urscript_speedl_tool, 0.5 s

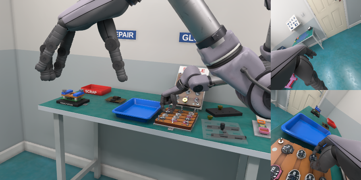R 179 385 1093, 0 100 0, -80 0 60, 12, tips 14 27 124, 22 64 125, 5 45 63, -12 42 56, -28 40 51. L -79 73 383, 0 100 0, 100 0 -7, 96, tips 15 12 123, 26 -105 124, 5 -106 125, -16 -106 122, -40 -102 103. Base. Camera 421, 1 25 97, 100 -4 0

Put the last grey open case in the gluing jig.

speedl(in_tool([0.001, 0.000, 0.003, 0.00, 0.00, 0.00]), a=5) # right
rq_move(214) # right
set_thumb([-0.006, -0.023, 0.004]) # right
set_index([0.002, 0.022, 0.006]) # right
set_middle([0.000, 0.000, 0.000]) # right
set_ring([0.000, -0.004, 0.000]) # right
set_little([0.000, 0.000, 0.000]) # right
speedl(in_tool([0.000, 0.000, 0.000, 0.00, 0.00, 0.00]), a=5) # left
rq_move(0) # left
set_thumb([0.000, 0.000, 0.000]) # left
set_index([0.000, 0.000, 0.000]) # left
set_middle([0.000, 0.000, 0.000]) # left
set_ring([0.000, 0.000, 0.000]) # left
set_little([0.000, 0.000, 0.000]) # left
set_base([0.000, 0.000, 0.000])
